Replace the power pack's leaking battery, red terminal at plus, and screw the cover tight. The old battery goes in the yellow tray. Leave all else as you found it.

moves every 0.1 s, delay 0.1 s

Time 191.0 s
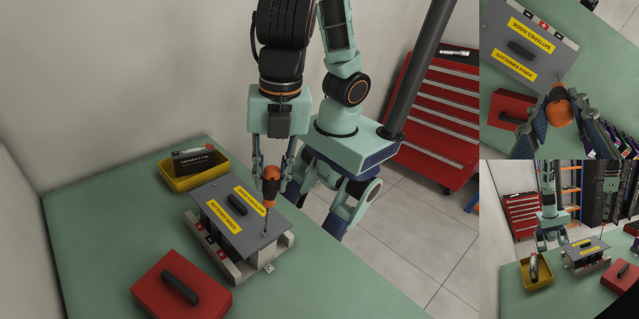C537 R514584346500600500599500517031e541501429

R502500502499441499500
R502500503499440499500
R501499503500440500500
R500500503500440500500e483508508
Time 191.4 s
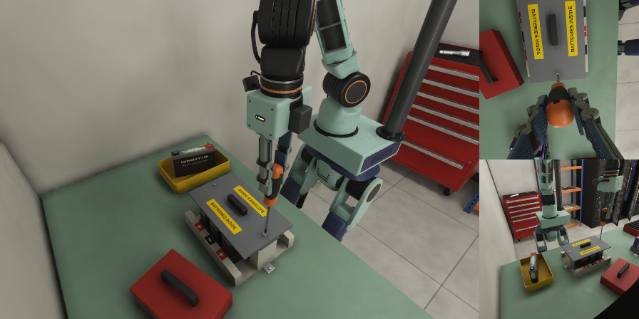C537 R515584347500600500549500587031e536502432

R500500503500439499500
R499500503500439499500
R499500502500440499500
R498500502500441500500
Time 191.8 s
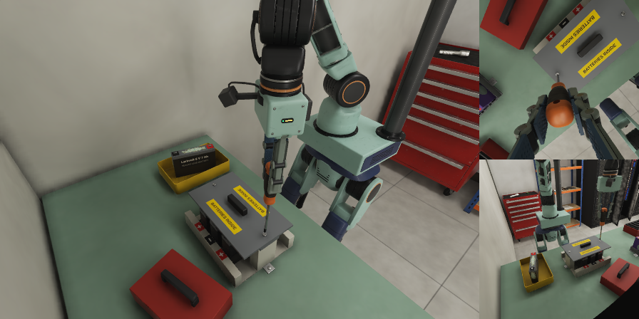C537 R514584349500600500462500592031e528507435

R497500502499440500500e477516507
R497500501499439499500
R497501501500445499500
R499503500500465499500
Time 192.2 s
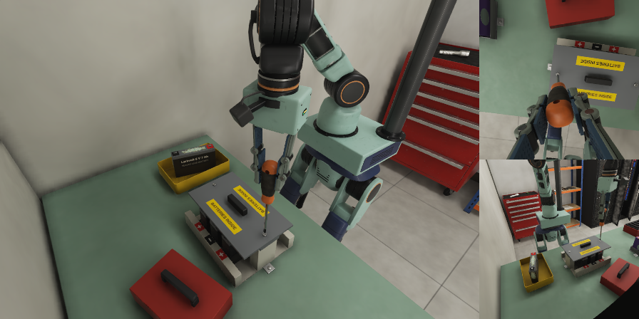C537 R513584349500600500405500531031e519514437

R500505499500487500500
R500505500
R501504500
R500502500500500500500
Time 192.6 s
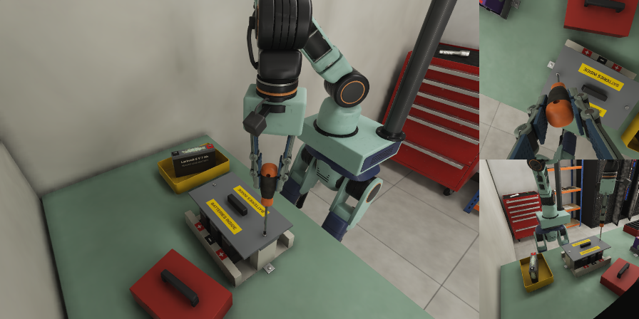C537 R513586349500600500402500519031e517515437

hold
hold
R501502500500523500500
R503502500500547500500
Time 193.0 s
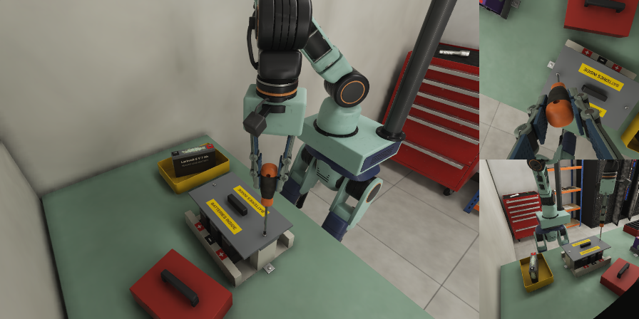C537 R513586349500600500405500531031e519514437

R503502499501557501500
R503502498501558501500
R502502498500558500500e518487495
R502502498500557500500
